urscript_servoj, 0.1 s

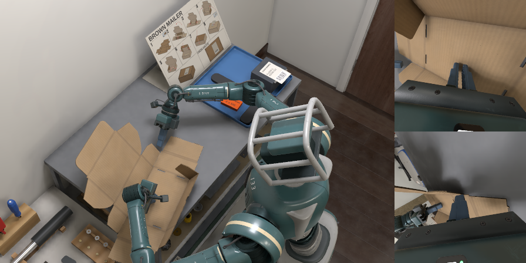R joints 72 34 -73 69 -68 71 -150, 560 -98 40, -4 68 -73, -8 -73 -68, 0. L joints 69 46 -75 99 -85 70 -127, 467 115 18, -1 -49 -87, -9 87 -48, 9. Torso joints 297. Base. Camera -81 859 1666, 27 -53 -80, -88 -47 2
servoj([1.2526, 0.5884, -1.2728, 1.2001, -1.1790, 1.2395, -2.6178]) # right
rq_move(255) # right
servoj([1.2001, 0.7963, -1.3045, 1.7267, -1.4834, 1.2255, -2.2172]) # left
rq_move(234) # left
set_torso([0.297])
set_base([0.000, 0.000, 0.0000])

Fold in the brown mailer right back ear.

servoj([1.2392, 0.5196, -1.2386, 1.0230, -1.1293, 1.2520, -2.6666]) # right
servoj([1.1832, 0.7881, -1.3170, 1.7147, -1.4852, 1.2205, -2.2249]) # left
rq_move(230) # left
set_base([0.000, 0.000, -0.0002])
